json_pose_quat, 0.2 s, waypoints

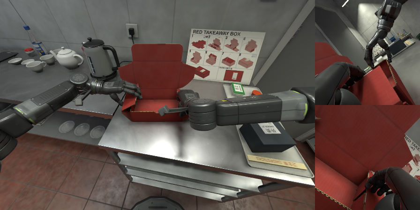R 514 -100 883, 34 0 -94, 94 0 34, 62, tips 15 8 125, 21 86 125, 4 85 125, -12 86 122, -28 88 109. L 544 123 886, 1 -62 -78, -1 78 -62, 83, tips 15 5 124, 21 -96 126, 4 -91 126, -12 -89 121, -28 -93 108. Base. Head 0 38. Camera 152 2 1276, 69 0 -73, 1 -100 0
{"right": {"position": [0.514, -0.100, 0.883], "rotation": [0.121, 0.696, 0.698, 0.121], "gripper": 0.062, "thumb": [0.015, 0.008, 0.125], "index": [0.021, 0.086, 0.125], "middle": [0.004, 0.085, 0.125], "ring": [-0.012, 0.086, 0.122], "little": [-0.028, 0.088, 0.109]}, "left": {"position": [0.544, 0.123, 0.886], "rotation": [0.004, -0.007, 0.944, -0.330], "gripper": 0.083, "thumb": [0.015, 0.005, 0.124], "index": [0.021, -0.096, 0.126], "middle": [0.004, -0.091, 0.126], "ring": [-0.012, -0.089, 0.121], "little": [-0.028, -0.093, 0.108]}, "base": [0.000, 0.000, 0.000], "head": [0.006, 0.665]}

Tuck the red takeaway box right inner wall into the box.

{"right": {"position": [0.512, -0.100, 0.870], "rotation": [0.109, 0.697, 0.701, 0.106], "gripper": 0.047, "thumb": [0.015, 0.013, 0.125], "index": [0.020, 0.070, 0.124], "middle": [0.004, 0.086, 0.126]}, "left": {"position": [0.545, 0.112, 0.889], "rotation": [0.004, -0.007, 0.952, -0.305], "gripper": 0.063, "thumb": [0.017, -0.035, 0.122], "index": [0.021, -0.076, 0.126], "middle": [0.004, -0.087, 0.125], "ring": [-0.012, -0.091, 0.121], "little": [-0.028, -0.092, 0.108]}}
